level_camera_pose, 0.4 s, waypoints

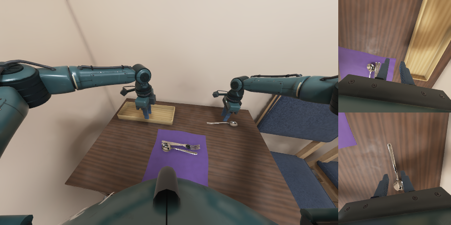R 315 461 451, 0 100 0, 12 0 99, 33. L -106 395 405, 0 100 -1, 18 1 98, 29. Base. Camera 1328, 0 69 73, 100 0 0
R579615363500600500512500599033 L473599351500600499518501598029 B500500500

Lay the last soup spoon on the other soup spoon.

R581627363499600500513500599033
